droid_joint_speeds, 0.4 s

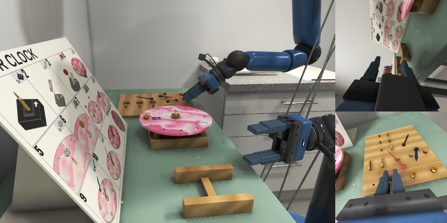R joints -15 -25 118 -18 -43 -157, 449 -165 889, 79 -1 -61, -1 -100 0, 13. L joints -12 -39 104 -128 -36 44, 368 263 921, 96 28 0, 0 0 -100, 60. Torso joints 728. Base. Camera 574 682 1157, -6 -93 -36, -100 6 1

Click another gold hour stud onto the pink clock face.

[-0.44, 0.17, 0.18, -0.14, -0.41, 0.16, 1.00, 0.00, 0.00, 0.00, 0.00, 0.00, 0.00, 0.37, 0.000, 0.000, 0.000, 0.000]
